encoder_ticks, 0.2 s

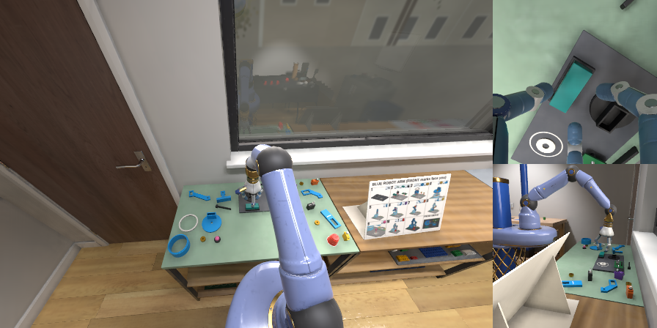R joints -10 51 -4 86 6 48 3, 565 71 870, -9 1 -100, 100 0 -9, 54, tips 0 -36 147, 30 18 146, -30 17 146. Torso joints 592. Base. Camera 24 145 1623, 74 -6 -66, -8 -100 0
1934,2634,2002,3024,2117,2595,2082,54,0,-36,147,30,18,146,-30,17,146,592,0,0,2048

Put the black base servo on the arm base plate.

1933,2630,2001,3022,2117,2602,2083,55,0,-36,147,30,18,146,-31,17,147,592,0,0,2048
